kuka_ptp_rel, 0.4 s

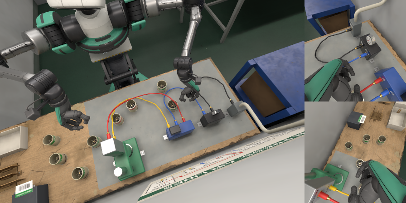R joints 133 48 -104 101 -86 84 -24, 573 -159 1067, 43 55 -71, 3 -80 -60, 13, tips 17 27 106, 17 67 108, 6 43 74, -10 41 65, -21 39 58. L joints 127 65 -122 107 -103 69 -38, 573 298 909, 39 -48 -79, -9 -87 48, 14, tips 17 -26 107, 17 -68 108, 6 -44 74, -10 -40 66, -21 -39 60. Torso joints 197. Base. Camera 804 84 1609, -39 6 -92, 34 94 -8

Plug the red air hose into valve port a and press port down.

R: PTP_REL {A1 2.37, A2 13.12, A3 -1.29, A4 4.83, A5 -2.54, A6 4.09, A7 -16.98}
R: SET_ring({ring_x 0.0, ring_y -1.0, ring_z 0.6})
R: SET_little({little_x -0.3, little_y 0.4, little_z 1.0})
L: PTP_REL {A1 5.92, A2 14.57, A3 0.83, A4 4.83, A5 -0.82, A6 7.20, A7 -25.12}
L: GRIP(14.5)
